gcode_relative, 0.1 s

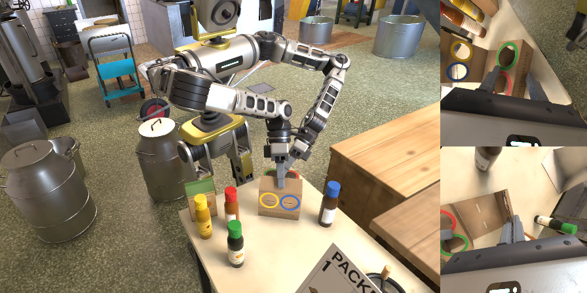R 456 -108 134, 41 -33 -85, 54 -66 52, 2. L 366 12 43, 2 -76 -65, -47 57 -68, 57. Base. Camera 819 -569 696, -66 47 -59, 62 79 -7

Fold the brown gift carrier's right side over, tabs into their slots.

T1 G91 G1 X2.1 Y-2.6 Z-4.8 A-1.1 B-1.2 C0.0 S0.0
T2 G91 G1 X0.0 Y0.0 Z0.0 A0.0 B0.0 C0.0 S55.4
